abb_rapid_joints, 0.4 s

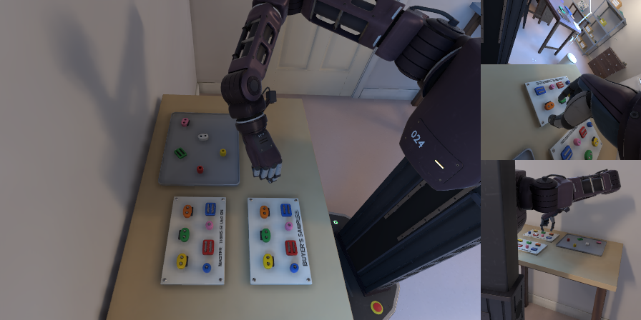R joints 105 49 -123 111 130 -48 -73, 392 -105 120, 0 0 -100, -34 94 0, 20, tips 12 17 104, 13 62 105, 6 36 62, -9 34 55, -18 33 49. Torso joints 650. Base. Camera 555 218 622, -18 -58 -79, -97 23 5
MoveAbsJ [104.7,49.3,-122.9,111.1,130.1,-48.2,-72.8], vmax, fine, tool0;
g_MoveTo 20.1;
Set_thumb [12.4,16.5,104.3];
Set_index [12.7,62.3,105.3];
Set_middle [5.7,36.1,62.1];
Set_ring [-8.6,34.1,55.3];
Set_little [-18.2,32.6,49.5];
Set_torso [650.0];
Set_base [0.0,0.0,0.0];

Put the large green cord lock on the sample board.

MoveAbsJ [108.4,65.3,-123.2,121.7,114.3,-42.0,-45.0], vmax, fine, tool0;
g_MoveTo 20.2;
Set_thumb [12.3,16.6,104.3];
Set_index [12.6,62.7,105.3];
Set_middle [5.7,36.4,61.6];
Set_ring [-8.7,34.1,55.1];
Set_little [-17.7,32.7,48.7];
Set_base [-0.1,-0.2,0.0];
